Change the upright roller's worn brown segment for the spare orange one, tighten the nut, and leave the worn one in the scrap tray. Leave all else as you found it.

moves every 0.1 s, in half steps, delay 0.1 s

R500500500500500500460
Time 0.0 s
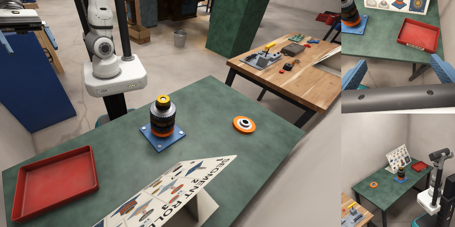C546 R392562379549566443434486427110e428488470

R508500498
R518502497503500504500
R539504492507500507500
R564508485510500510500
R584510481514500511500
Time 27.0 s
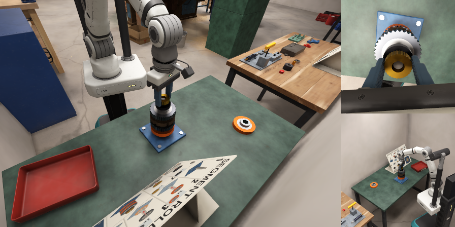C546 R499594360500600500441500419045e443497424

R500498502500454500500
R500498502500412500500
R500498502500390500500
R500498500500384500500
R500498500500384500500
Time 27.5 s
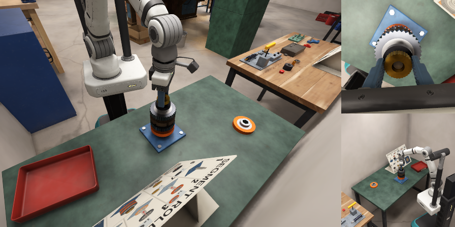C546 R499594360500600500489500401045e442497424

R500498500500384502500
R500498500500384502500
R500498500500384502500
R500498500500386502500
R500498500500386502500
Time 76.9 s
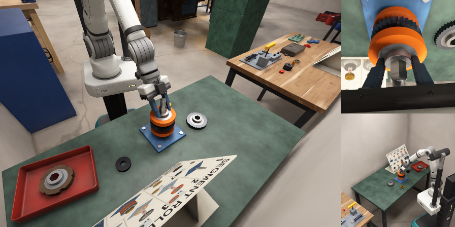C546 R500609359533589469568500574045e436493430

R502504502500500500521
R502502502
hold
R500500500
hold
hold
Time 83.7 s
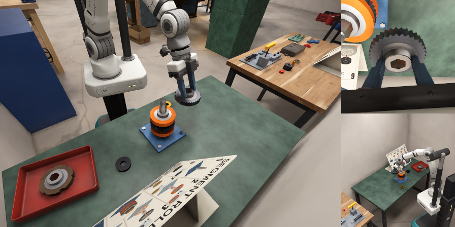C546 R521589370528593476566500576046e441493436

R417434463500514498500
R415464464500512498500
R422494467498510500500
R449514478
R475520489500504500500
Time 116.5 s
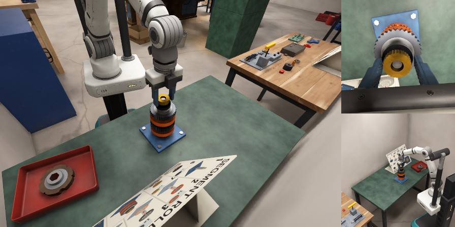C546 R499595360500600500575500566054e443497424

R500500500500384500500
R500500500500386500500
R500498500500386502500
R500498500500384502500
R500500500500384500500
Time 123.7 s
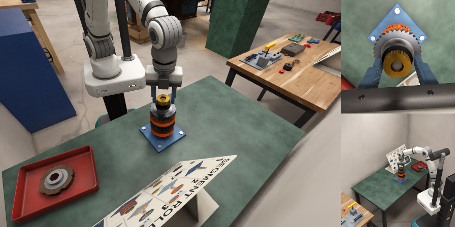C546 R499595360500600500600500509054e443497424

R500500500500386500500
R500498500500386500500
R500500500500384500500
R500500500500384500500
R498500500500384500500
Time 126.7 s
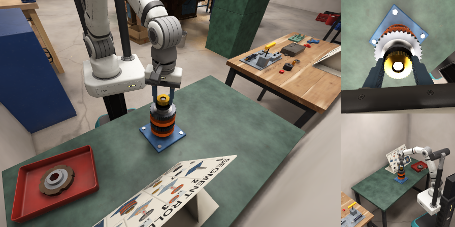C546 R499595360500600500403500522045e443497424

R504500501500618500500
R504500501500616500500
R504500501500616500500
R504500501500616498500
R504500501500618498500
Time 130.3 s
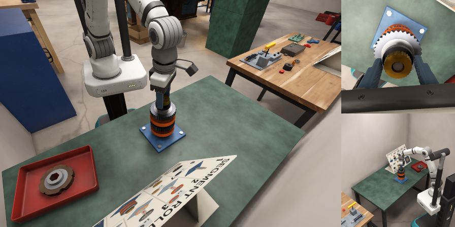C546 R499595360500600500478500402055e443497424

R500500500500386500500
R500500500500386500500
R500500500500386502500
R498500500500386502500
R500500500500384500500
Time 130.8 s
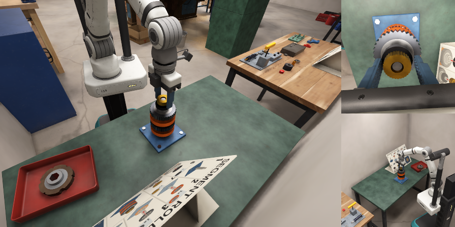C546 R499595360500600500573500432055e443497424

R500498500500384500500
R500498500500386500500
R500500500500386500500
R500500500500386500500
R500500500500386502500
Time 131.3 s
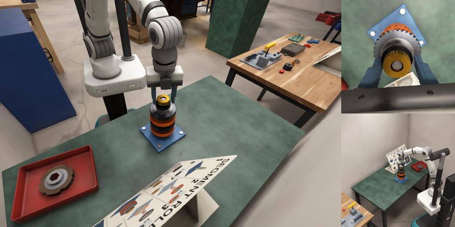C546 R499595360500600500596500529055e443497424

R500500502500386502500
R500500500500384500500
R498498500500384500500
R498498500500386500500
R500500500500386500500
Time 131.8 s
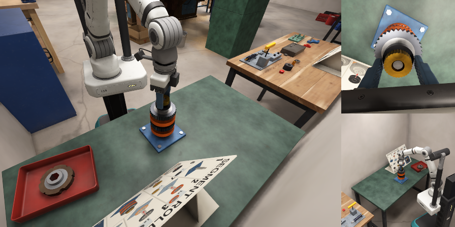C546 R499595360500600500524500597055e443497424

R500500500500386500500
R500500500498386500500
R500500500498410500500
R500500500500454500500
R500500500
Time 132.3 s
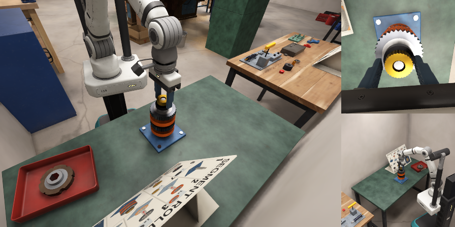C546 R499595360500600500433500574055e443497424

hold
R500500500500500500460
R500500500500500500460
R500500500500500500460
R500498500500500500460
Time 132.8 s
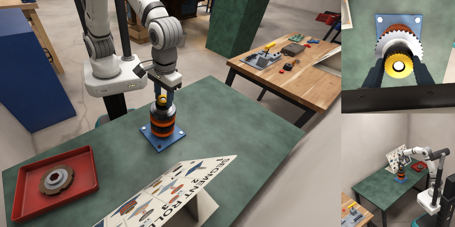C546 R499595360500600500429500570045e443497424

R502498500500500500490
R502498500500500500490
R502498500500524500490
R502498500500564500500
R502498500500594500500
R502498500500606500500
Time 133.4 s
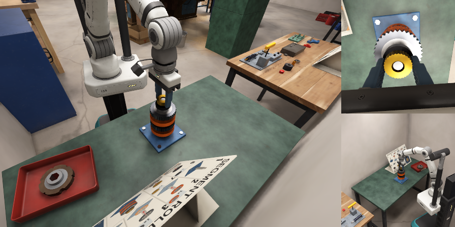C546 R499595360500600500444500583044e443497424

R502498500500608500500
R502498500500608500500
R502498500498608500500
R502498500498608498500
R502498500498608498500
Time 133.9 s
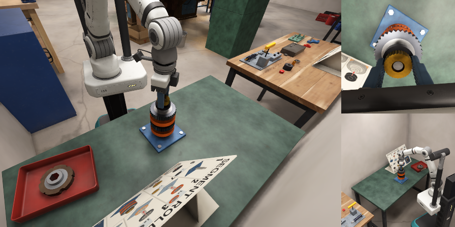C546 R499595360500600501535500594044e443497424

R502498500500608500500
R502498500500608500500
R502498500500608500500
R502498500500606498500
R502498500500606498500
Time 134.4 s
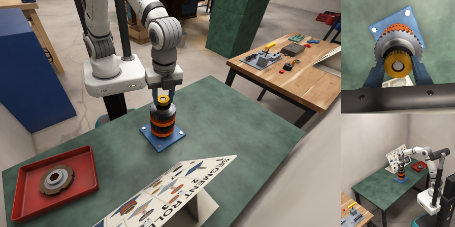C546 R499595360500600500597500524044e443497424

R502498500500608498500
R502498502498608498500
R504498499498600498500
R504498499500588498500
R504498499500580498500
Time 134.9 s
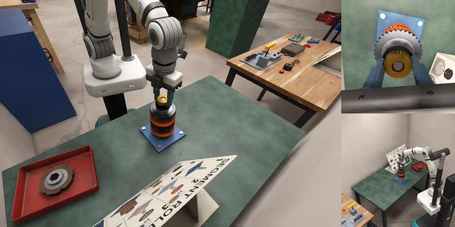C546 R499595360500600500577501437044e443497424

R504498499500578498500
R504498499500578498500
R504498499498580498500
R504498499498564498500
R502498500500536500500
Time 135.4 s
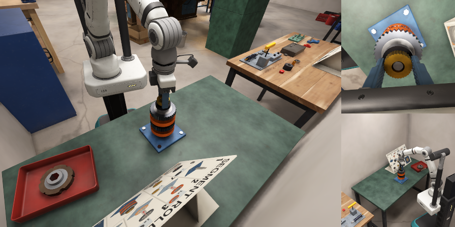C546 R499595360500600500521500402045e443497424

hold
hold
hold
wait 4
R500498498498502500525
hold
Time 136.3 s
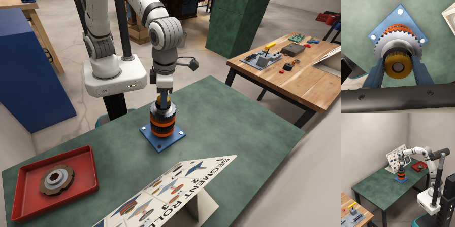C546 R499595360500600501507501400045e443497424

hold
hold
hold
hold
R500492502
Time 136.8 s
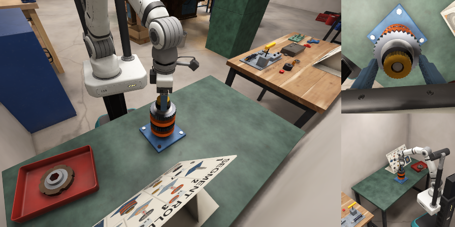C546 R499595360500600500506500400070e443497424

R500480502
R498458502
R496432503
R486414513
R473408530
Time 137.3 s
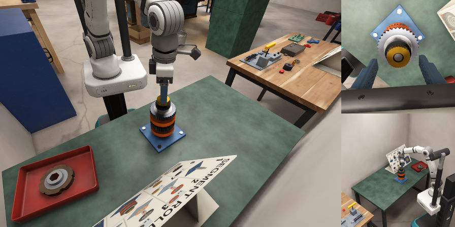C546 R499584361500600500506500400070e441495426

R460416547
R454432554
R458452547502500500500
R470470533
R485484517
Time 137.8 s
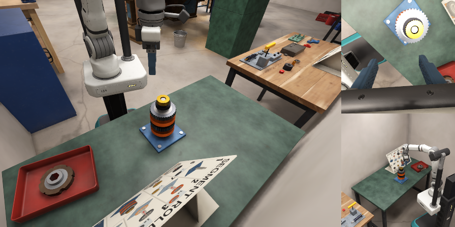C546 R489566372500600500506500400070e429489440

R494494509
R498498502
hold
hold
hold
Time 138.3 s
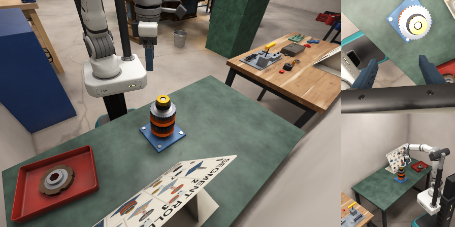C546 R488565373500600500506500400070e427489442

hold
hold
hold
hold
hold
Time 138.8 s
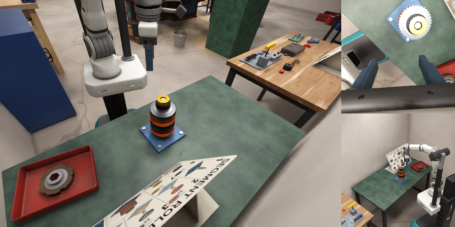C546 R488565373500600500506500400070e427489442

hold
hold
hold
hold
hold
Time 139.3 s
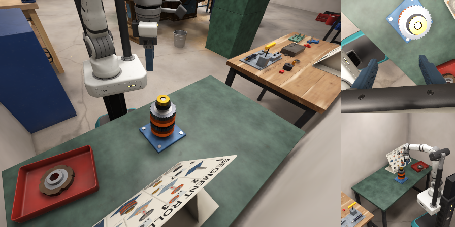C546 R488565373500600500506500400070e427489442

done
